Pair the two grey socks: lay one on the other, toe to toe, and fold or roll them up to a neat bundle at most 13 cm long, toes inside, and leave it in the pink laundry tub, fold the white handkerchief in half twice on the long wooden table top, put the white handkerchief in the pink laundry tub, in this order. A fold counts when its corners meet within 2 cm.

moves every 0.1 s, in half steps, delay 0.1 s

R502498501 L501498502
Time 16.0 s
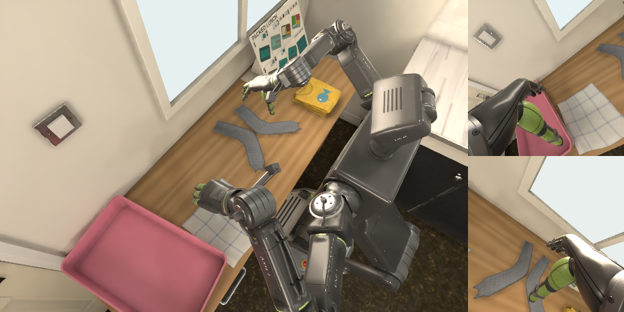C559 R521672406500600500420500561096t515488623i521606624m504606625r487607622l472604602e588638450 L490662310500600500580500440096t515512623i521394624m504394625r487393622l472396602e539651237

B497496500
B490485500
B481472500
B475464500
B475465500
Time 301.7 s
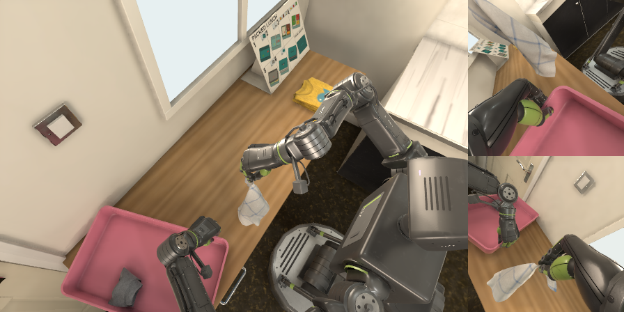C559 R512663331492600501401492512000t515539625i522550625m506549626r487547622l472549609e587637386 L479722300500600500435500424000t519457623i519444625m505450625r489456618l473449609e500670221

hold
hold
hold
hold
hold
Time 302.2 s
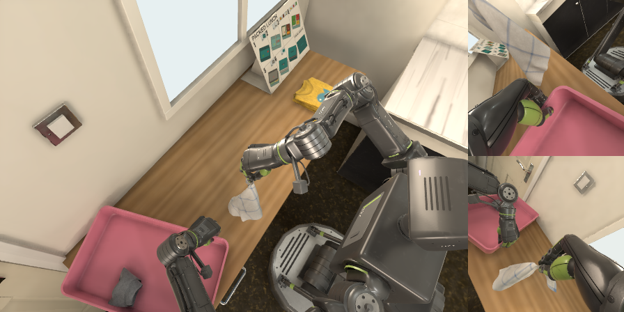C559 R512663331492600501401492512000t515539625i522550625m506549626r487547622l472549609e587637386 L479722300500600500435500424000t519457623i519444625m505450625r489456618l473449609e500670221

hold
hold
hold
hold
hold
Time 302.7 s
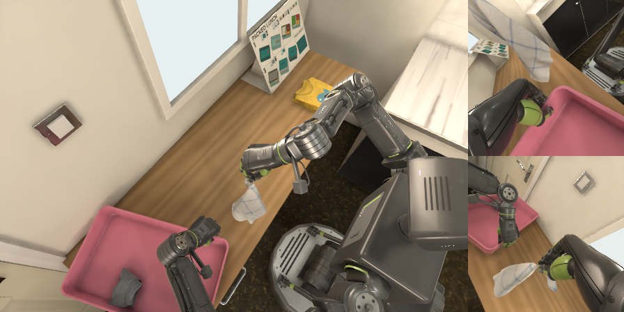C559 R512663331492600501401492512000t515539625i522550625m506549626r487547622l472549609e587637386 L479722300500600500435500424000t519457623i519444625m505450625r489456618l473449609e500670221

hold
hold
Lr500501500
hold
hold
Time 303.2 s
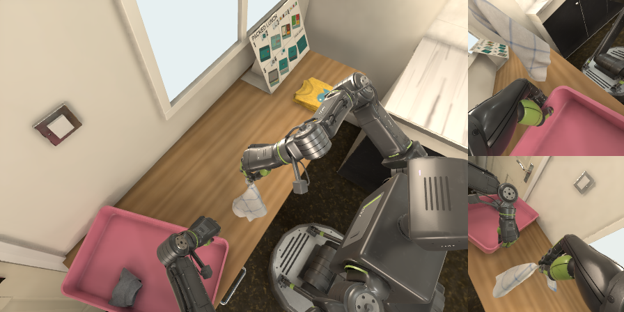C559 R512663331492600501401492512000t515539625i522550625m506549626r487547622l472549609e587637386 L479722300500600500435500424000t519457623i519444625m505450625r488456618l473449609e500670221

hold
hold
hold
hold
hold
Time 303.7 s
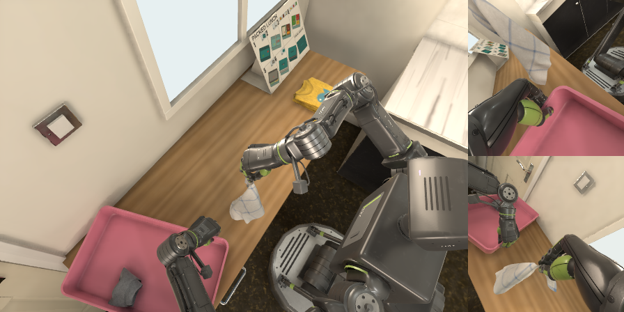C559 R512663331492600501401492512000t515539625i522550625m506549626r487547622l472549609e587637386 L479722300500600500435500424000t519457623i519444625m505450625r488456619l473449609e500670221

hold
hold
hold
hold
hold
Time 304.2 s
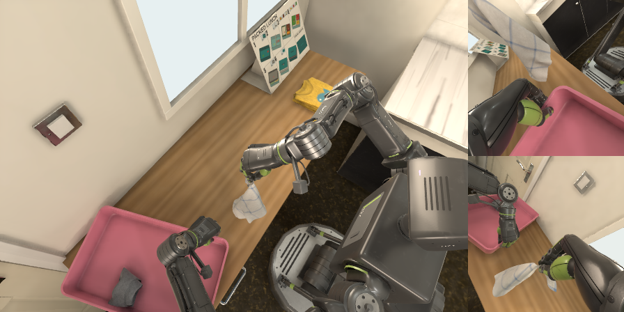C559 R512663331492600501401492512000t515539625i522550625m506549626r487547622l472549609e587637386 L479722300500600500435500424000t519457623i519444625m505450625r488456619l473449609e500670221

hold
hold
hold
hold
hold
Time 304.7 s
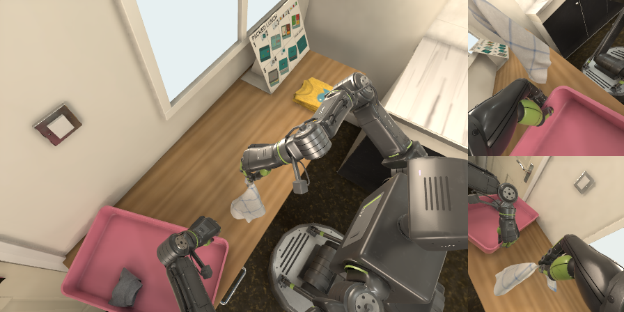C559 R512663331492600501401492512000t515539625i522550625m506549626r487547622l472549609e587637386 L479722300500600500435500424000t519457623i519444625m505450625r488456619l473449609e500670221

hold
hold
hold
hold
hold
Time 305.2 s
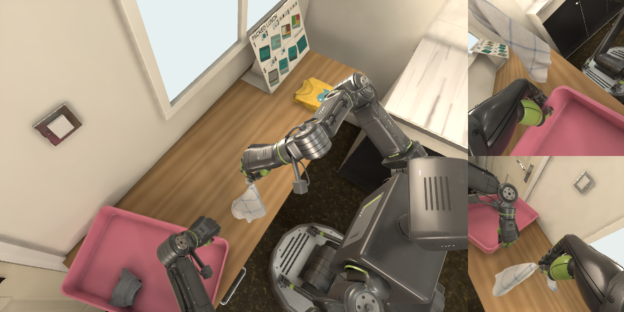C559 R512663331492600501401492512000t515539625i522550625m506549626r487547622l472549609e587637386 L479722300500600500435500424000t519457623i519444625m505450625r488456619l473449609e500670221

hold
hold
hold
hold
hold
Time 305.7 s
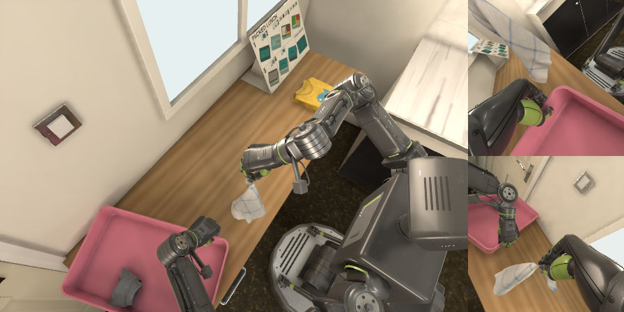C559 R512663331492600501401492512000t515539625i522550625m506549626r487547622l472549609e587637386 L479722300500600500435500424000t519457623i519444625m505450625r488456619l473449609e500670221

hold
hold
hold
L505504497
L506514495
L507518490
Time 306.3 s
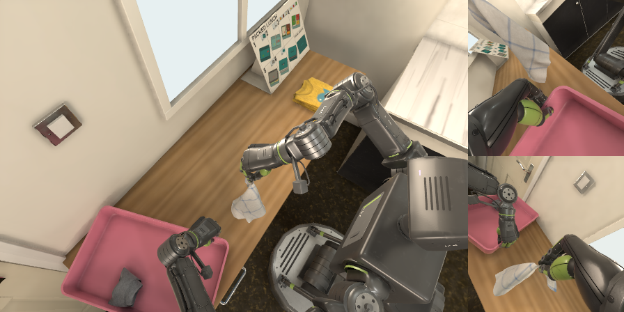C559 R512663331492600501401492512000t515539625i522550625m506549626r487547622l472549609e587637386 L480723299500600500435500424000t519457623i519444625m505450625r488456619l473449609e500670221

L506518485
L508514479
L507510475
L506504473
L506500473
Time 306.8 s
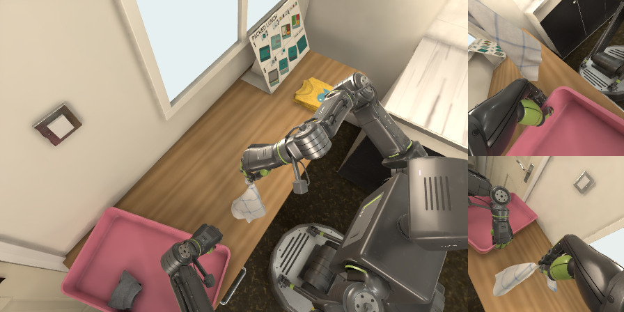C559 R512663331492600501401492512000t515539625i522550625m506549626r487547622l472549609e587637386 L481728294500600500434500424000t519457623i519444625m505449625r488455619l473449609e502672217

L505498476
L504496480t496474486r501503499
L504496487
L502496492
L503496497
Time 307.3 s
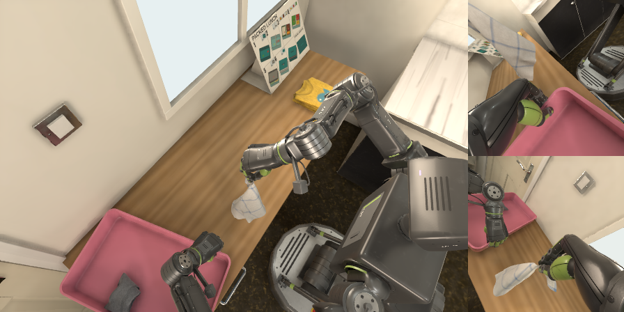C559 R512663331492600501401492512000t515539625i522550625m506549626r487547622l472549609e587637386 L482729289500600500434500425000t519457623i520445625m505449626r488454620l473449609e504673212

L502496499
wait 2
L500498508
L495498517
L492498527
L490498533
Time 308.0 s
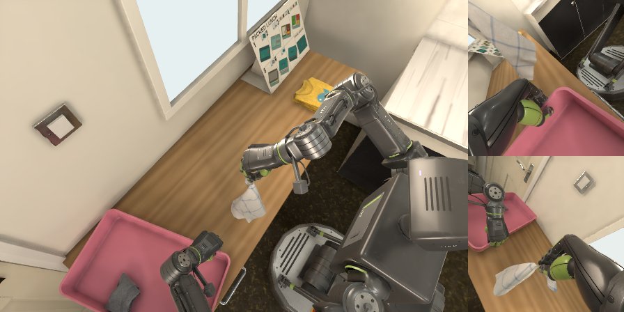C559 R512663331492600501401492512000t515539625i522550625m506549626r487547622l472549609e587637386 L481729290500600500434500425000t519457623i520445625m505449625r488455620l473449609e503673213

L491496529
L494496521
L499496510
hold
hold
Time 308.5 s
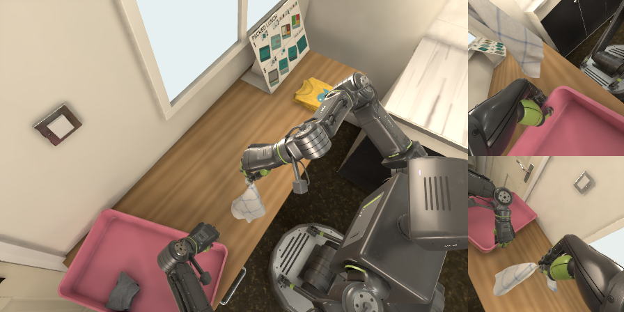C559 R512663331492600501401492512000t515539625i522550625m506549626r487547622l472549609e587637386 L478729296500600500435500424000t519457623i519444625m505450625r489456619l473449609e500673219

L502498501t498486494i500512496m500503499r500501499
Lt501500500i500501500m500501500r500501500
Lt500502500i500498500m500498500r500498500l500498500
Lt499504500i500496500m500496500r500496500l500495500
Lt498511500i500490499m500488499r499484501l499487501
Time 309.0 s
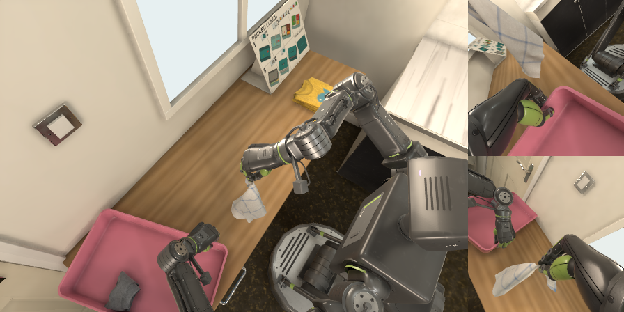C559 R512663331492600501401492512000t515539625i522550625m506549626r487547622l472549609e587637386 L478729296500600500435500424000t520459623i519442626m505448626r489455619l473448609e500673219

Lt496526500i501479499m500479500r499473503l499478501
Lt497520501i501484500m500484500r500478502l499483501
Li501491500m499487500l501490500
Lt499503500i501499500r500493500l501493499
hold
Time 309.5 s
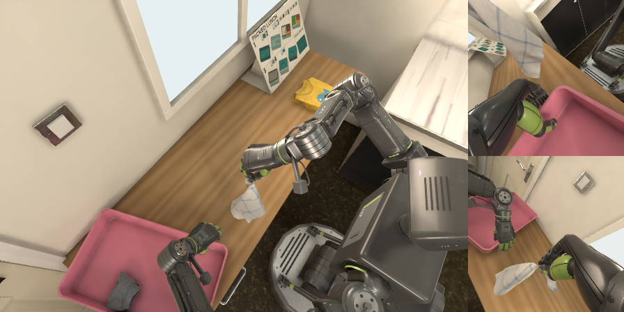C559 R512663331492600501401492512000t515539625i522550625m506549626r487547622l472549609e587637386 L478729296500600500435500424042t516482624i520423625m504426625r488428622l473426610e500673219

Lt499500500r499496500
hold
Lr500499500
hold
hold
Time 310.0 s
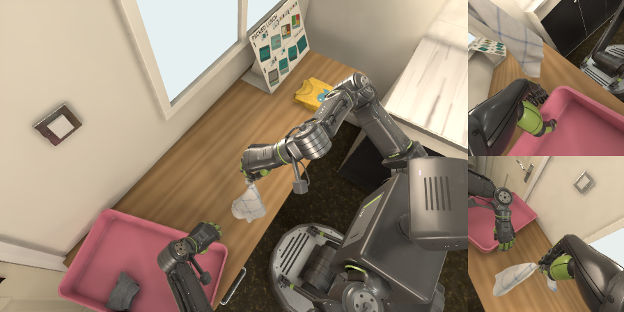C559 R512663331492600501401492512000t515539625i522550625m506549626r487547622l472549609e587637386 L478729296500600500435500424044t515483624i521424625m504424625r487423622l473421609e500673219

hold
hold
hold
hold
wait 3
L504486501
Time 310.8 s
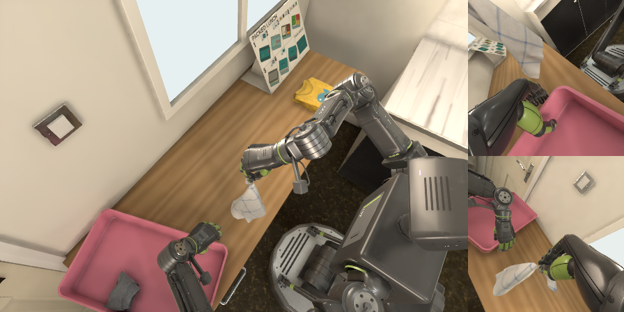C559 R512663331492600501401492512000t515539625i522550625m506549626r487547622l472549609e587637386 L478729296500600500435500424044t515483624i521424625m504424625r488423622l473421609e500673219

L504468499
L502444499500498500500
L500426500500494500500e503476497
L498426501500486500500e507474492
L494444500500476500500
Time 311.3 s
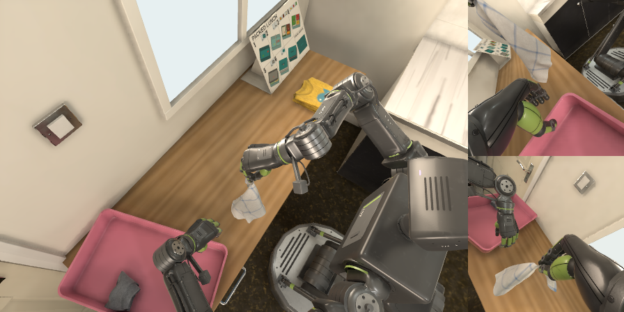C559 R512663331492600501401492512000t515539625i522550625m506549626r487547622l472549609e587637386 L478716297500600501437501422044t515483624i521424625m504424625r488423622l473421609e501670219

L492462500498468499500
L490470499498464499500
L491474502500464500500
L491474502500464500500
L491474502500466500500
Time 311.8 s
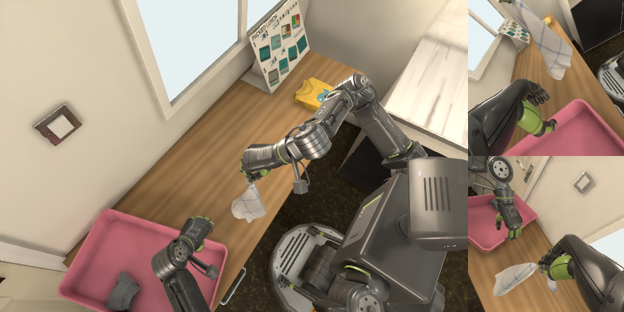C559 R512663331492600501401492512000t515539625i522550625m506549626r487547622l472549609e587637385 L475707297500600500464500407044t515483624i521424625m504424625r488423622l473421609e503667214

L491474502500466500500
L491476502499464502500
L493480502499464502500
L496480501500466500500
L498482501500466500500e511490484
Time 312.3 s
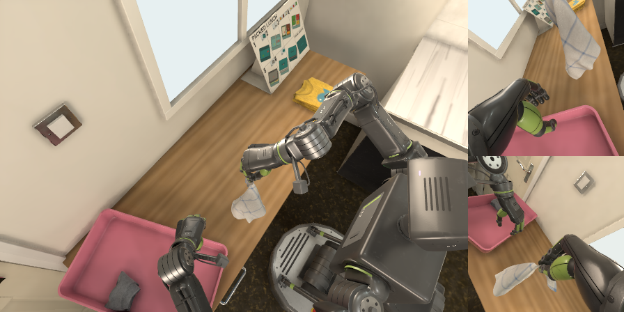C559 R512663331492600501401492512000t515539625i522550625m506549626r487547622l472549609e587637386 L472701297500600500497500400044t515483624i521424625m504424625r488423622l473421609e506666210

L498482501500464500500
L498484501500464500500
L498486501498466499500
L498484501498470499500
L498486501500474500500
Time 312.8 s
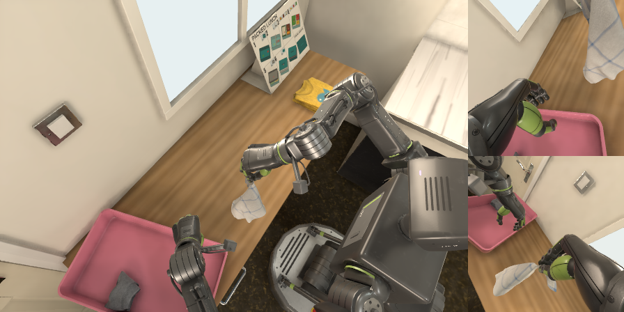C559 R512663331492600501401492512000t515539625i522550625m506549626r487547622l472549609e587637386 L470697297501600500530500404044t515483624i521424625m504424625r488423622l473421609e508664208

L500488500499478502500
L502490501499482502500
L502492501500486500500
L502492501500490500500
hold
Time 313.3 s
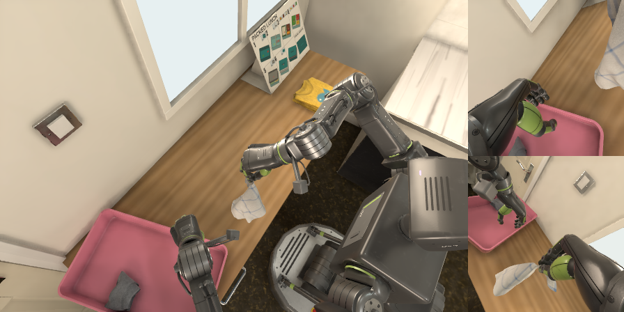C559 R512663331492600501401492512000t515539625i522550625m506549626r487547622l472549609e587637386 L470695297500600500546500411044t515483624i521424625m504424625r488423622l473421609e508663207

hold
L502498501
hold
R500498500500496500500
R493500502500490500500
R482502503500482500500
R472504502501472498500
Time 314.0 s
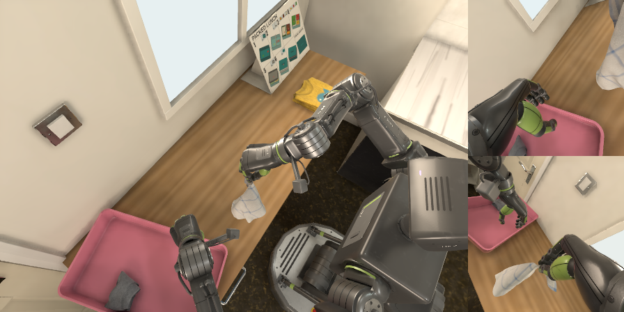C559 R511663331492600501401492509000t515539625i522550625m506549626r487547622l472549609e586638386 L470695297500600500547500412044t515483624i521424625m504424625r488423622l473421609e508663207

R464508502499464498500
R458508502499460498500
R458508502501460498500
R462506501500460500500
R470504502500468500500
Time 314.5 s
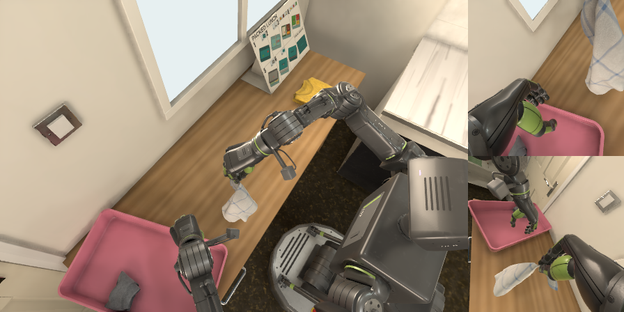C559 R501665331495600499403495476000t514540625i522549625m506549626r487547622l472549609e580646385 L469695297500600500547500412044t515483624i521424625m504424625r488423622l473421609e508663207

R480504503500478500500
R491510508500486500500
R506524516500490500500
R515536527500494500500e512520529
R521548533501494498500
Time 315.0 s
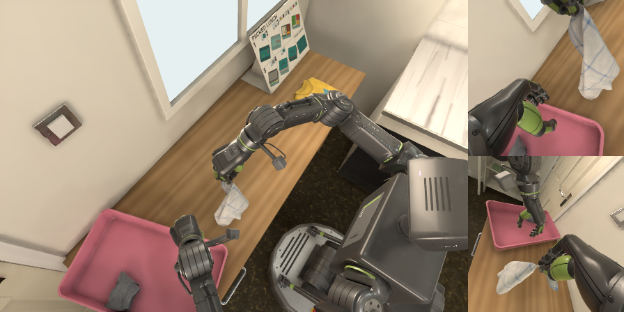C559 R496669333496600498410495457000t514540625i522549625m506550627r487547622l472549609e577652384 L469695297500600500547500412044t515483624i521424625m504424625r488423622l473421609e508663207

R524552538
R525554541501496498500
R524552545
R526550545
R526550545501500498500
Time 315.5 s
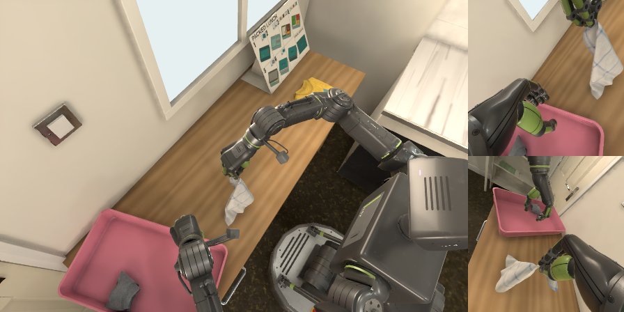C559 R501684343497600498412497453000t514540625i522549625m506550627r487547622l472549609e583661395 L469695297500600500547500412044t515483624i521424625m504424625r488423622l473421609e508663207

R526550545
R526548547
R526548547e537524530
R528548546502500499500e540524528
R528548548
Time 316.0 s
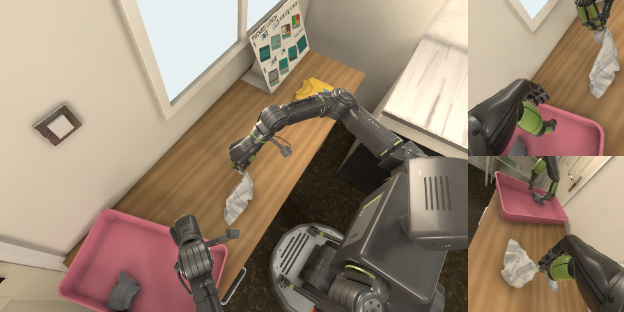C559 R508698356498600498412498453000t514540625i522549625m506550627r487547622l472549609e593670404 L469695297500600500547500412044t515483624i521424625m504424625r488423622l473421609e508663207

R527546550
R527546550
R529544550
R529544550
R529542550
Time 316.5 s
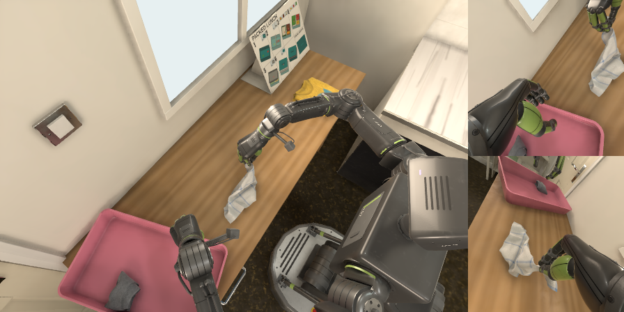C559 R515711370499600499412499453000t514540625i522549625m506550627r487547622l472549609e604679411 L469695297500600500547500412044t515483624i521424625m504424625r488423622l473421609e508663207

R529542550
R528542552
R528542552e538516511
R530542553
R530538555
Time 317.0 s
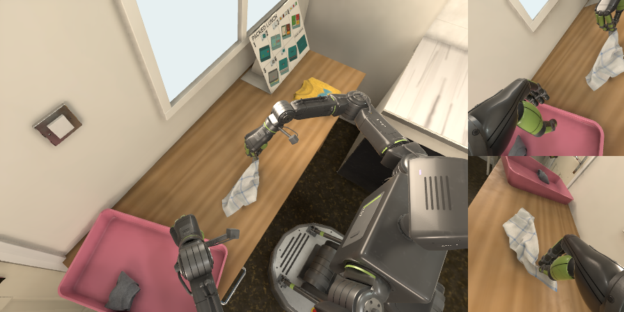C559 R522724384499600499412499453000t514540625i522549625m506550627r487547622l472549609e615685415 L469695297500600500547500412044t515483624i521424625m504424625r488423622l473421609e508663207

R528534552
R527530550
R525522543
R519516535
R515510521
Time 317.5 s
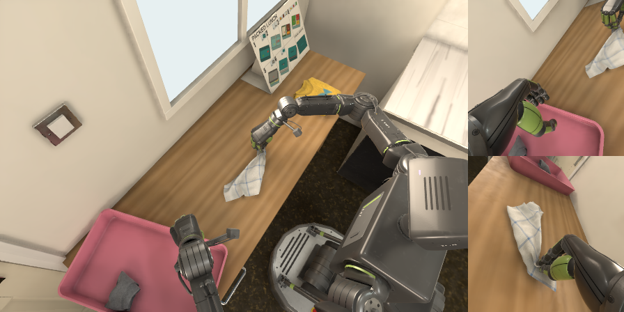C559 R529733398499600499412499453000t514540625i522549625m506550627r487547622l472549609e624689416 L470695297500600500547500412044t515483624i521424625m504424625r488423622l473421609e508663207

R508502509
hold
hold
hold
hold
L514502515500496500500
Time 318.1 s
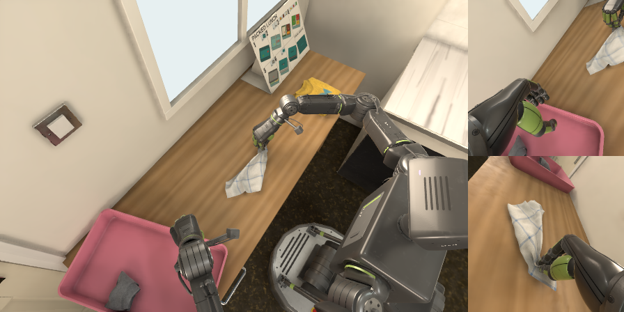C559 R531734400499600500412499453000t514540625i522549625m506550627r487547622l472549609e626690417 L470695297500600500547500412044t515483624i521424625m504424625r488423622l473421609e508663207

L526508531500492500500
L538514547500488500500e489480522
L548518558500484500500e483476535
L555520568500482500500
R502500501 L559524574500482500500
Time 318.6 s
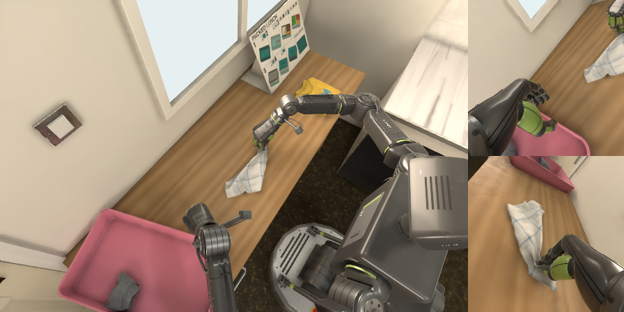C559 R531734400499600500412499453000t514540625i522549625m506550627r487547622l472549609e626690416 L478699309500600500556500417044t515483624i521424625m504424625r488423622l473421609e505660212

L561526576500480500500
L561526576500478500500
L559530574500478500500e480472594
L560534572500478500500e485476600
L558536571500478500500e489486607
